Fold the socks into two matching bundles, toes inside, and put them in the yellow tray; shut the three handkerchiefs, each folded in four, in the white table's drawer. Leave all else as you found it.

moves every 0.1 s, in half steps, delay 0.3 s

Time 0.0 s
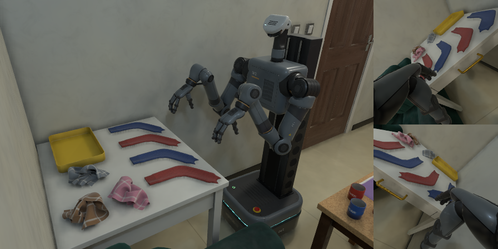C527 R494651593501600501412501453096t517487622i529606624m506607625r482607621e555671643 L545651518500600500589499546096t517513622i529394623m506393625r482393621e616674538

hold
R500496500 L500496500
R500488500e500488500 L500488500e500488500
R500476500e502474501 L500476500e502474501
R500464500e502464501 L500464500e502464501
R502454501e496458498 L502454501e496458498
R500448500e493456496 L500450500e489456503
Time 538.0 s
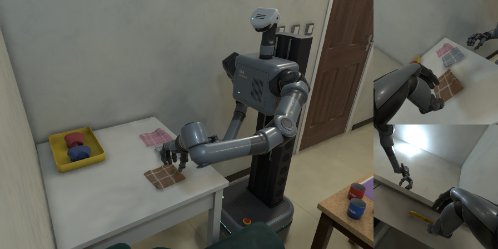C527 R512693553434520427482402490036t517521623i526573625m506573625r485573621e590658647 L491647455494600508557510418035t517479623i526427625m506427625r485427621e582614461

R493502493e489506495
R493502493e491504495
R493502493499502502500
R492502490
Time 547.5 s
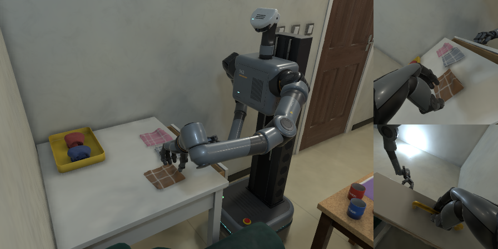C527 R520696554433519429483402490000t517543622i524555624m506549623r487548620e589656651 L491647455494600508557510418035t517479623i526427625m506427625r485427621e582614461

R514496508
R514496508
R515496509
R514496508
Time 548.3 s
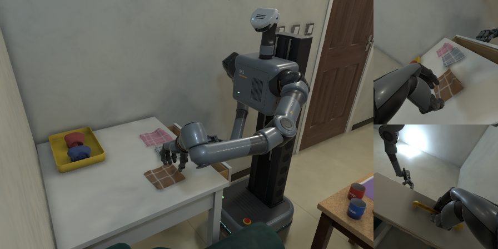C527 R525696557433519429483402490000t517543622i524555624m506549623r487548620e592654653 L491647455494600508557510418035t517479623i526427625m506427625r485427621e582614461

R514496508
R514496508
R514496508
R514496508
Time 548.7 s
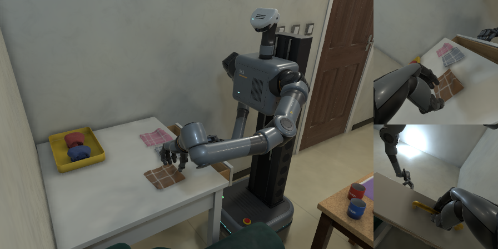C527 R527696558433519429483402490000t517543622i524555624m506549623r487548620e592653654 L491647455494600508557510418035t517479623i526427625m506427625r485427621e582614461

R514496508
R514496508
R514496508
R514496508
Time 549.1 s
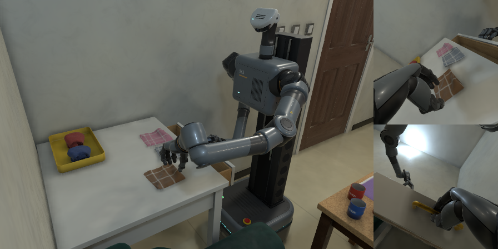C527 R529696559433519429483402490000t517543622i524555624m506549623r487548620e594652655 L491647455494600508557510418035t517479623i526427625m506427625r485427621e582614461

R514496508
R514496508
R514496508
R515496509
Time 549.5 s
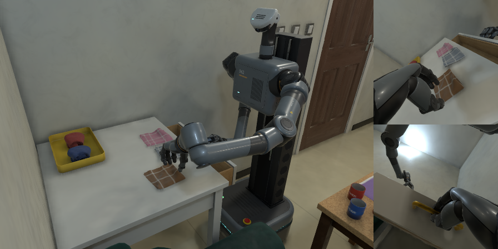C527 R531695561433519429483402490000t517543622i524555624m506549623r487548620e595651656 L491647455494600508557510418035t517479623i526427625m506427625r485427621e582614461

R515496509
R514496508
R514496508
R514496508
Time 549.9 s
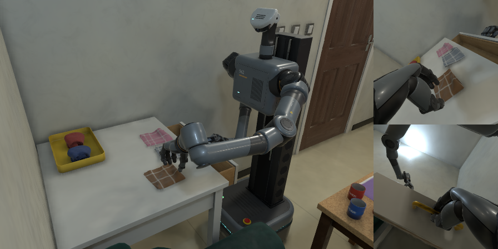C527 R533695562433519429483402490000t517543622i524555624m506549623r487548620e595650656 L491647455494600508557510418035t517479623i526427625m506427625r485427621e582614461

R514496508
R514496508
R514496508
R514496508
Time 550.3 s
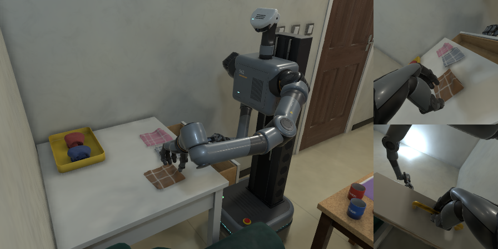C527 R535695563433519429483402490000t517543622i524555624m506549623r487548620e596649657 L491647455494600508557510418035t517479623i526427625m506427625r485427621e582614461

R515496507
R515496507
R514496508
R514496508
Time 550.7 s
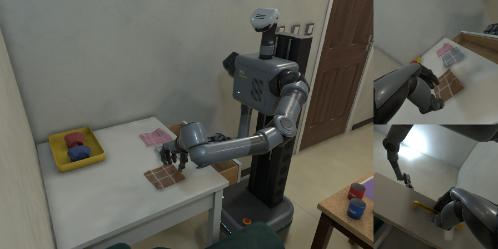C527 R537695564433519429483402490000t517543622i524555624m506549623r487548620e597648658 L491647455494600508557510418035t517479623i526427625m506427625r485427621e582614461

R516498508
R516498508
R514496508
R514496508
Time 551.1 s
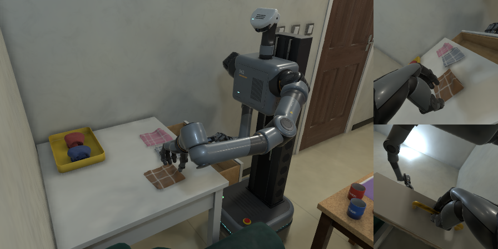C527 R540695566433519429483402490000t517543622i524555624m506549623r487548620e598647658 L491647455494600508557510418035t517479623i526427625m506427625r485427621e582614461

R515496507
R515496507
R514498508
R514498508
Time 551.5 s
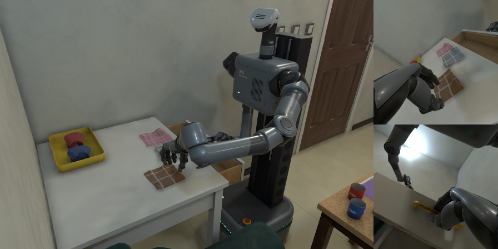C527 R542695567433519429483402490000t517543622i524555624m506548623r487548620e599646659 L491647455494600508557510418035t517479623i526427625m506427625r485427621e582614461

R515496507
R515496507
R514496508
R516498508
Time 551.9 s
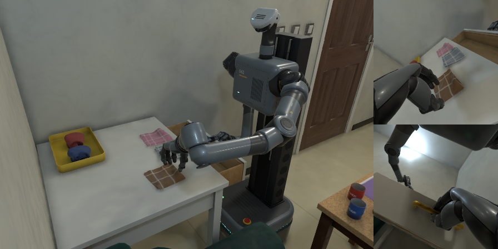C527 R544695568433519429483402490000t517543622i524555624m506548623r487548620e600645660 L491647455494600508557510418035t517479623i526427625m506427625r485427621e582614461

R516498508
R515496507e493496512
R515496507e478500520
R515496507e469502523
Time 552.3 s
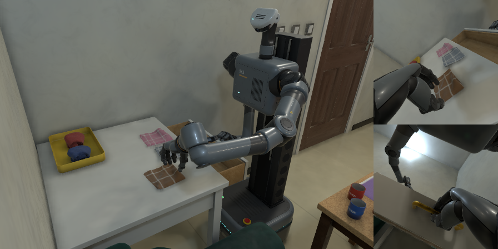C527 R546695570433519429483402490000t517543622i524555624m506548623r487548620e600644660 L491647455494600508557510418035t517479623i526427625m506427625r485427621e582614461

R515496507e461504525
R511496505e459504521
R510498504e467504515
R508498503e474502512
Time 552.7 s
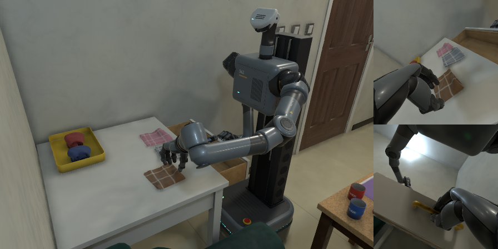C527 R548695571433519429483402490000t517543622i524555624m506548623r487548620e596645664 L491647455494600508557510418035t517479623i526427625m506427625r485427621e582614461

R508496503e477502511
R508496503e475502510
R508496503e473504509
hold
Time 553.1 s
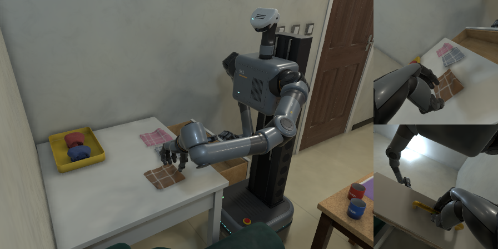C527 R549695571433519429483402490000t517543621i524555624m506548623r487548620e587646668 L491647455494600508557510418035t517479623i526427625m506427625r485427621e582614461

hold
hold
hold
L497508505t500499500i500501500m500501500r500503500
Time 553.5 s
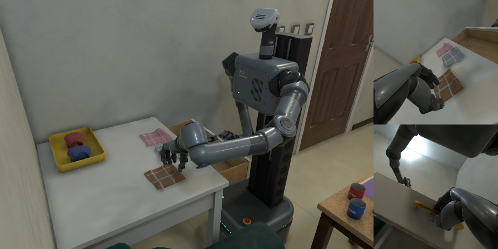C527 R550695572433519429483402490000t517544621i524555624m506548623r487548620e584646669 L491647455494600508557510418035t517479623i526427625m506427625r485427621e582614461

L491518511t500494499i500504499m500503499
L485530517t500497500i500503500r500501500
L483538520t500495499i500503499r500501500
L486542519t501490498i500505499m500503499
L487544518t500499500i500501500m500501500
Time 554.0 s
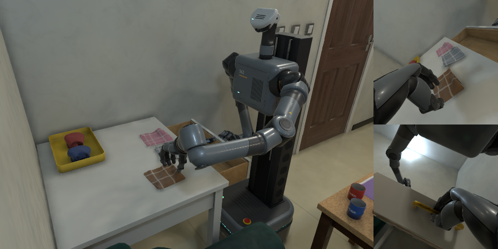C527 R550695572433519429483402490000t517543621i524555624m506548623r487548620e584646669 L490650456494600508557510418031t517477623i526429624m506429625r485429621e582614462

L488546516t501495499i500503500m500502500
L490546513t500506502i500497501m500499501
L495538509t500505501
L499526506
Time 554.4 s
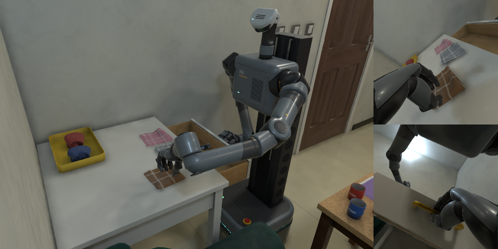C527 R550695572433519429483402490000t517543621i524555624m506548623r487548620e584646669 L486659461495600508556510418022t517471622i525433624m506431624r485430621e579618464

L501512503
L502504501
hold
hold
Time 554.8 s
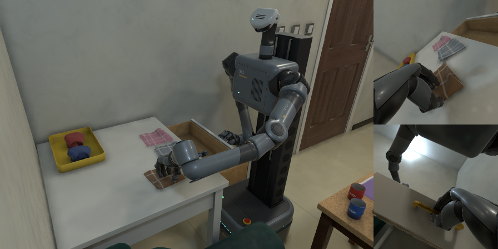C527 R550695572433519429483402490000t517544621i524555624m506548623r487548620e584646669 L485667462494599508557510418029t517476623i526430625m506431625r485430621e578621467

hold
hold
L503498499
hold
L503498499
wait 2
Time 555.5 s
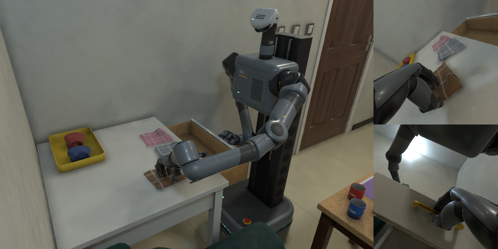C527 R550695572433519429483402490000t517544621i524555624m506548623r487548620e584646669 L485667462494600508557510418029t517476623i526430625m506430625r485430621e578621467

L500500500
L500512500
L500522500
L502520501
L502510501
L502504501
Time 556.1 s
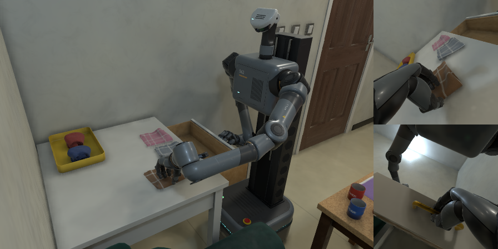C527 R550695572433519429483402490000t517544621i524555624m506548623r487548620e584646669 L485670462494600508556510418029t517476623i526430625m506430625r485430621e578622467

hold
L500504500
hold
hold
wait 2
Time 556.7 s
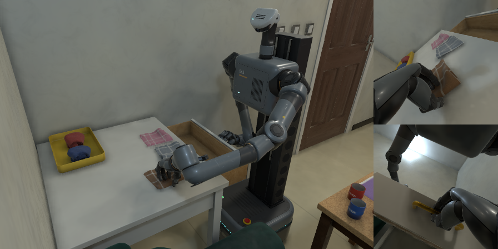C527 R550695572433519429483402490000t517544621i524555624m506548623r487548620e584646669 L485671462494600508557510418029t517476623i526430625m506430625r485430621e578622467

L502504501503500502500t500495500i500505500m500505500r500504500
L502504501507500504500
L499504502509500505500i500505500m500505500r500504500
L498504503510500506500t500495500i499505500m500506500r500504500
L500504504510500506500i500505500m500505500r500504500
L501506503510500506500t500496500i499505500m500506500r500504500
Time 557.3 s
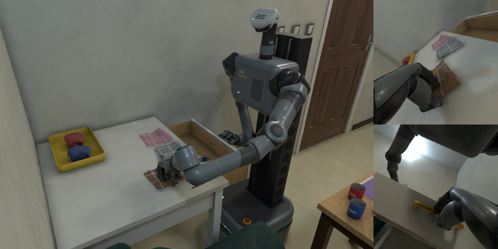C527 R550695572433519429483402490000t517543621i524555624m506548623r487548620e584646669 L485671462492599512556514419021t517473623i525435625m506435625r486434621e578623468

L499506502510500506500t500496500i499506500m500506500r500504500
L498506503509500508500t500496500i499506500m500506500r500504500
L500504504509500508500t500496500i499506500m500506500r500504500
L500504504510500506500t500496500i499506499m500506499r500504500
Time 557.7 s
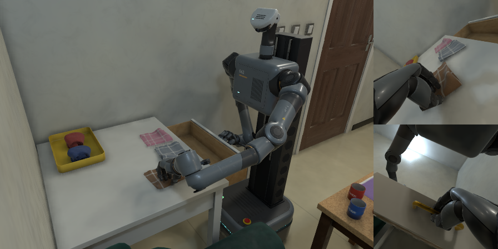C527 R550695572433519429483402490000t517543621i524555624m506548623r487548620e584646669 L485670463488598518556521420013t517470623i525440625m506441625r486438621e578624468

L498504503510500506500t500496500i499506499m500506499r500504500
L498504503510500506500t500496500i499506499m500506499r500504500
L501504503509500505500t500496500m500504500r500504500
Lt500496500r500504500
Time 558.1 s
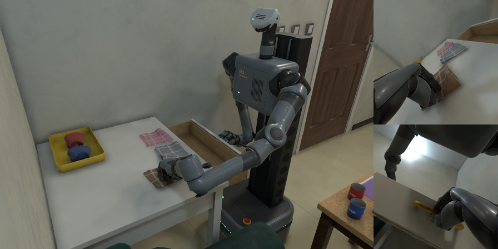C527 R550695572433519429483402490000t517544621i524555624m506548623r487548620e584646669 L484670464483595525554530422000t517464623i524448624m506449624r487443621e578626469

Lt500495500r500505500
Lt500494500r500505500
Lr500505500
Lt501493499
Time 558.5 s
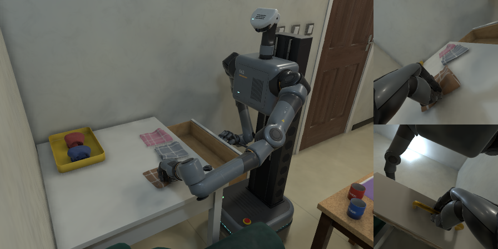C527 R550695572433519429483402490000t517543621i524555624m506548623r487548620e584646669 L484670464480594528554535423000t516462624i524450625m506451625r487447621e578626470

Lt501493498i500504499m500503499
Lt502486495i499508497m500505498
Lt503480492i499512495m500507496
Lt503479492i499513495m500507496
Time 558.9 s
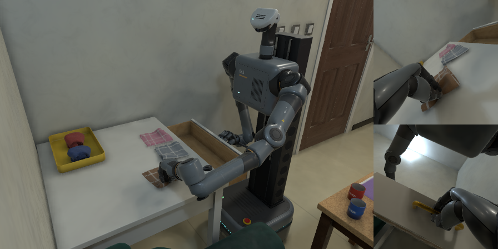C527 R550695572433519429483402490000t517544621i524555624m506548623r487548620e584646669 L484670464480594528554535423000t516460625i524449625m506451625r487453621e578626470

hold
hold
L500496500t504480492
L502490501
L501482503
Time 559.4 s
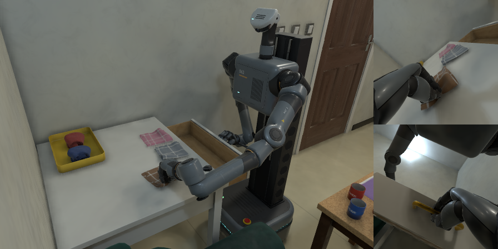C527 R550695572433519429483402490000t517544621i524555624m506548623r487548620e584646669 L484671464480594528554535423000t515458624i524451624m506452625r487453621e578627470

L501476503
L501472503
L500474504
L500474504
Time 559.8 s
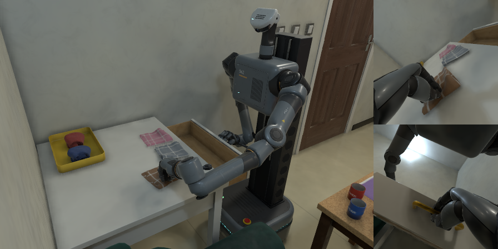C527 R550695572433519429483402490000t517544621i524555624m506548623r487548620e584646669 L484668465481594529554534423000t516458624i524451625m506452625r487453621e578626469

L501474503t501500500i500498500m500497500r500496500
L499478502
L499484502
Lt501499499
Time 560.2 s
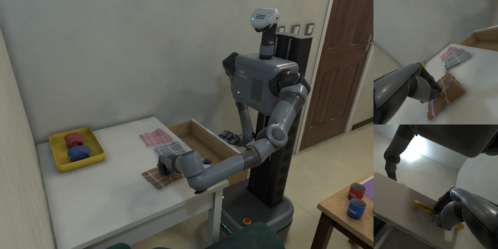C527 R550695572433519429483402490000t517544621i524555624m506548623r487548620e584646669 L484662465481594528554534423000t516458624i524451625m506452625r487453621e579625468

Lt501498499i500502499
Li500503499
Lt500496499m500500499
Li500503499
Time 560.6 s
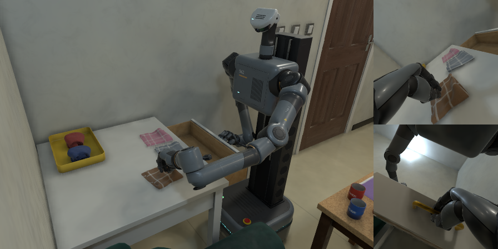C527 R550695572433519429483402490000t517544621i524555624m506548623r487548620e584646669 L483660465481594528554534423000t516458624i524447625m506449625r487449621e579624467

hold
Lm500501500
L499498502
hold
Lt500498499i500502499
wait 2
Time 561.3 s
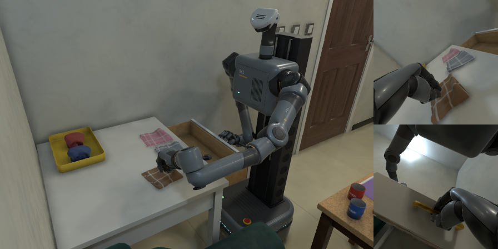C527 R550695572433519429483402490000t517544621i524555624m506548623r487548620e584646669 L483660466481594529554535423000t516458623i524447625m506449625r487449621e579624468

Lt501497499
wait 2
L503500499497500498500t500503500i500497501m500495501r499494501
L503500499493498496500t500514500i501486501m500485500r499485501
L502498501490498494500t500522500i502482501m500481500r498480501
L501500503486498492500t500520500i502482499m500487499r499487499
L502500501485496491500t500512500m500489500r499491499
L502502501486496489500r500495499
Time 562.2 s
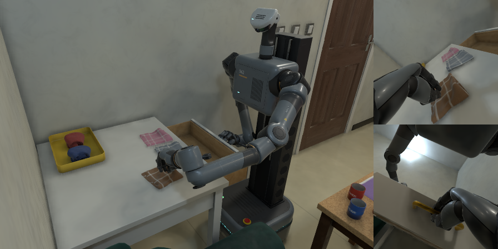C527 R550695572433519429483402490000t517544621i524555624m506548623r487548620e584646669 L483660465483595525555530422007t516464623i525440626m506441625r486440622e580623467

L502504501486496489500t500501500i500499500
L501504503487496490500
L501504503487498490500
L501506503485498491500
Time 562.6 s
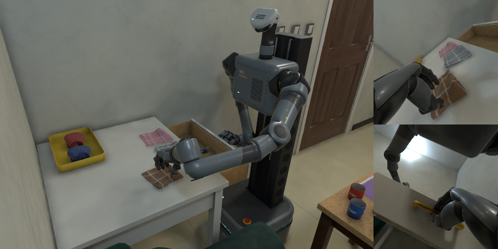C527 R550695572433519429483402490000t517544621i524555624m506548623r487548620e584646669 L484661465489598515558519421036t516480623i526426625m506428625r485428621e580622466

L499510502488498493500
L500514500493500496500
L500516500495500497500
L500516500495500497500
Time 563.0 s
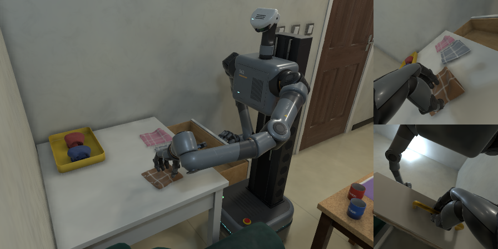C527 R550695572433519429483402490000t517544621i524555624m506548623r487548620e584646669 L484662465497600503561504421037t516480623i526427625m506427625r485426621e579619465

L501514503
L502510501499500497500
hold
hold
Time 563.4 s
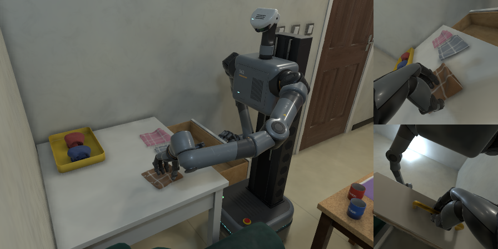C527 R550695572433519429483402490000t517544621i524555624m506548623r487548620e584646669 L484666465500600500561500421037t516480623i526427625m506427625r485426621e578619465

hold
L502508501
L500522500
L500526500
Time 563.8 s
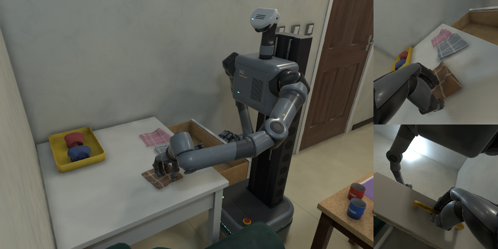C527 R550695572433519429483402490000t517544621i524555624m506548623r487548620e584646669 L484667465501600499561499421037t516480623i526427625m506427625r485426621e578619466

L500516500
L502508501
hold
L501508498
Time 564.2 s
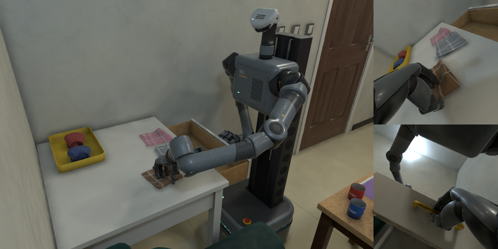C527 R550695572433519429483402490000t517544621i524555624m506548623r487548620e584646669 L484671465501600500561499421037t516480623i526427625m506427625r485426621e577621467

hold
L503506499
hold
hold
hold
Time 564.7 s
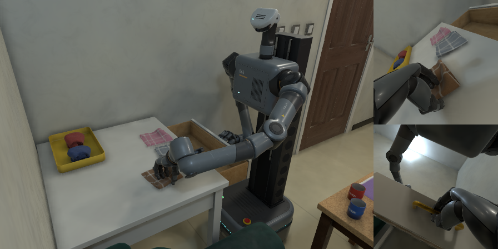C527 R550695572433519428483402490000t517544621i524555624m506548623r487548620e584646669 L484671466500600500561500421036t516480623i526428625m506427624r485426621e577621467

Lt500494500i500504500m500505500r500505500
L500506500
L499506502499500502500i500504500m500505500
L499506502t500496500i500505500m500505500r500505500
L500506500502500501500t500496500i500504500m500505500r500504500
L499506502i500504500m500505500r500504500
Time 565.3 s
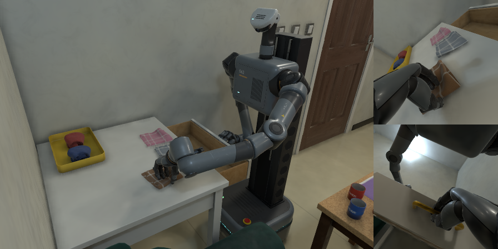C527 R550695572433519429483402490000t517544621i524555624m506548623r487548620e584646669 L483671466500600500561500421028t516475623i526430625m506431624r485430621e577621467

L499506502t500497500i500504500m500505500r500505500
L499506502500500500500t500496500i500504500m500505500
L499506502502500501500i500504500m500505500r500505500
L499508502t500495500i500504500m500505500r500505500
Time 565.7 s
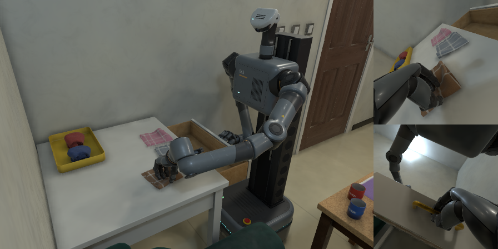C527 R550695572433519429483402490000t517544621i524555624m506548623r487548620e584646669 L483671467499600501561502421020t516472623i525434624m506436624r486435621e577621467

L499508502502500501500t500494500i500505500m500505500r500505500
L498508503i500505500m500505500r500505500
L498508503t500492499i500505500m500505500r500505500
Lt501491499i500505500m500505500r500505500
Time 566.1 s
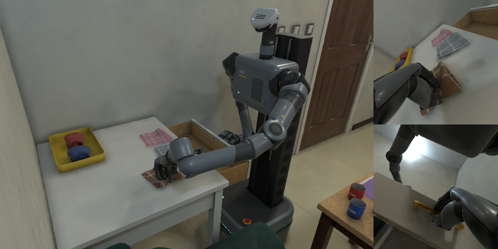C527 R550695572433519429483402490000t517544621i524555624m506548623r487548620e584646669 L482671467498600502561503421014t516471624i525438625m506442625r486441621e577622467

L499506502t501491499i499505500m500506500r500505500
Li499506500m500506500r500505500
Lt500493499i499506499r500505500
Lt500493499i499507498
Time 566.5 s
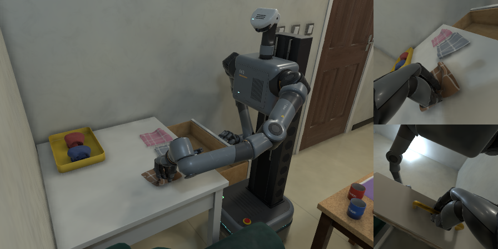C527 R550695572433519428483402490000t517544621i524555624m506548623r487548620e584646669 L482671468498600503561503421002t516465624i524444625m506448625r487447621e577622468

L503508499t500496499i500503499m500502499
Lt501489497i500505499m500504498
Lt502482494i499508498m500506497
Lt503478492i499510496m500507496
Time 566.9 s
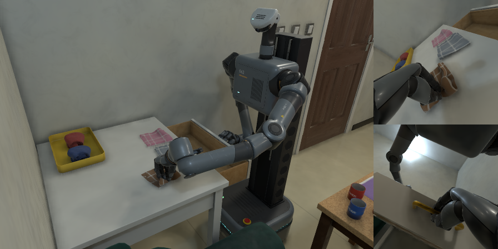C527 R550695572433519429483402490000t517544621i524555624m506548623r487548620e584646669 L482671468498600503561504421000t516463625i524450624m506451626r487452621e577622468

Li499509496
hold
hold
hold
hold
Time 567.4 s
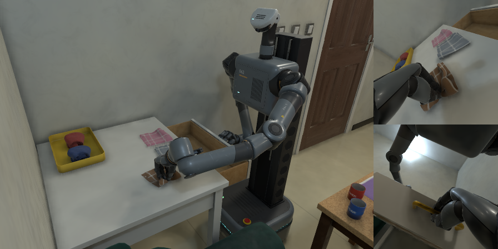C527 R550695572433519429483402490000t517544621i524555624m506548623r487548620e584646669 L482671468498600503561504421000t516460624i524452624m506451625r487452621e577622468

L500498500502500501500
L502494501503500502500
L501488503505500503500
L501480503505500503500
L501476503505502503500t504483493
L500474504507502504500
L500474504507500504500
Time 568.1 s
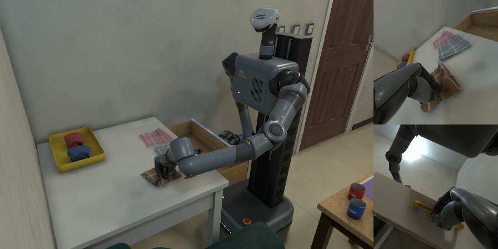C527 R550695572433519429483402490000t517544621i524554624m506548623r487548620e584646669 L482669468496600506561507421000t515458623i524450625m506454624r487452621e578622467

L500476504506500506500
L499478506507502507500
L497478508509502505500t501497499i500502499m500497500r500496500
L499476509507500504500
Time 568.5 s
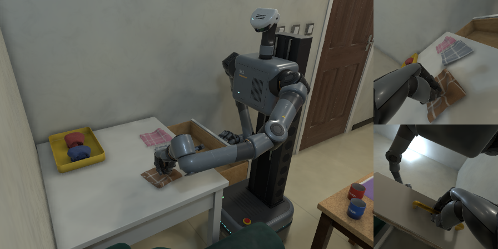C527 R550695572433519429483402490000t517544621i524554624m506548623r487548620e584646669 L481664469493599510560512421000t516458623i524450625m506453624r487452621e578621467

L499476509507500504500t501498499i500502499
Rt503525488i499485494r500498499 L499480509507502504500t501499499i500501499m500498500r500499500
L497480512506502506500m500499500
L498482511504502505500i500502499
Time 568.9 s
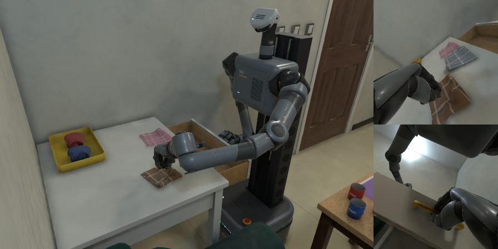C527 R550695572433519428483402490000t517544621i524554624m506548623r487548620e584646669 L480659471489598515559519422000t516458623i524449625m506451624r487449621e579622466

L500488507503500502500t500498499
R503496502t504525487i499484493m500493497r500499500 L500494504503500502500
L500498500
hold
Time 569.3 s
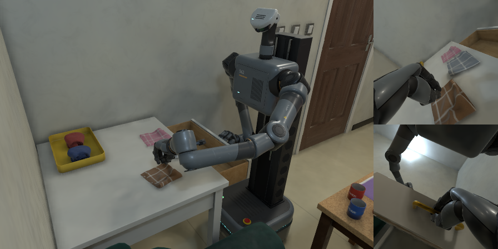C527 R550695572433519428483402490000t517544622i524555624m506548623r487547620e584646669 L480655473486597519557524422000t516459623i524448625m506450624r487449621e579622466

hold
L498502503498500499500t501499499i500501499
L494504506495498497500t500505500i501494501m500493501r499494501
L490506508493496496500t500517502i502482502m500484502r498483501
